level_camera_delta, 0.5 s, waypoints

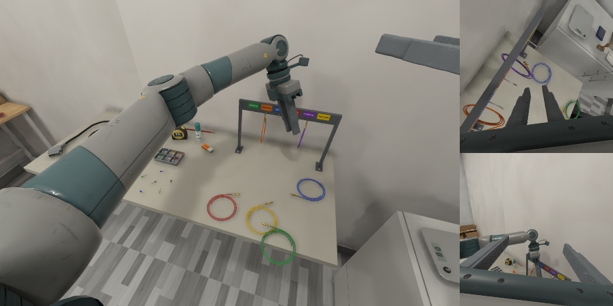R 286 100 350, -42 7 91, 91 12 41, 128. L 213 432 584, 35 91 -24, 31 -35 -88, 28. Camera 654, 0 68 73, 100 0 0

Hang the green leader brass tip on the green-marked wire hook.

R499500500500500500500 L485476491500500500500
